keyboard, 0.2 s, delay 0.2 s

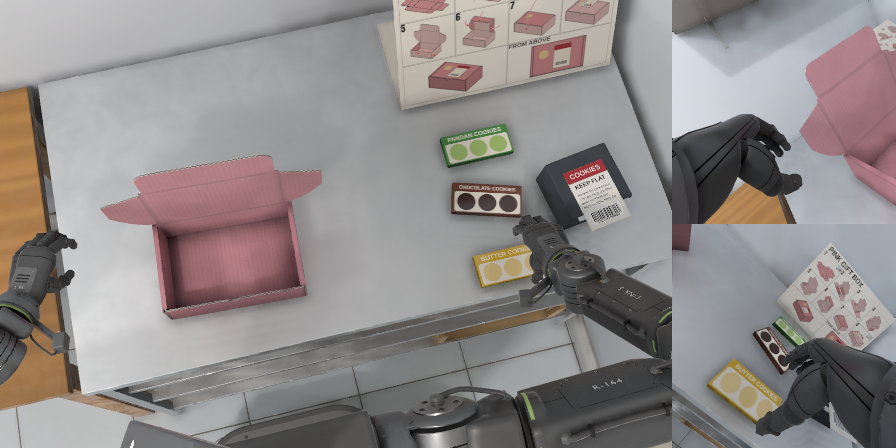R 322 1299 341, 0 100 0, -25 0 97, 74, tips 12 -4 104, 17 82 105, 4 82 105, -11 83 102, -24 83 88. L -411 1188 304, 22 89 41, -2 42 -91, 32, tips 12 -17 105, 18 -61 105, 3 -62 105, -10 -62 102, -23 -64 92. Base. Camera 1402, 0 96 29, 100 0 0

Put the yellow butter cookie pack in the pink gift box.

R> a2 f20 w2 ring 0 1 0
